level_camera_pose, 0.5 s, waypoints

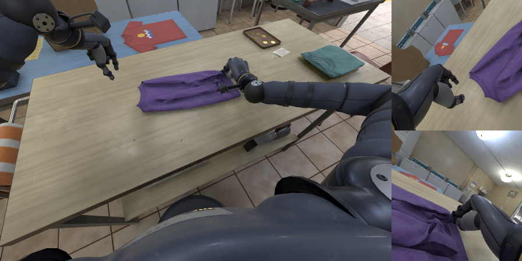R 131 412 556, -21 75 63, -7 -66 75, 0, tips 15 45 124, 26 50 126, 5 45 123, -10 43 56, -22 42 51. L -263 294 408, 0 100 0, -2 0 -100, 18, tips 15 -24 125, 15 -70 126, 7 -44 75, -10 -40 66, -22 -39 60. Base. Head -15 58. Camera 1296, 0 85 53, 100 0 0
R533603389479575563493434575000t500500500i500500500m500500500r500500500l500500500 L434574352500600500498500400018t500500500i500500500m500500500r500500500l500500500 B500500500 E500500

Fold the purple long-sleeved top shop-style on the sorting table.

R533603388478574563493434575000t502514493i496494497m500502499r500498503l501499503
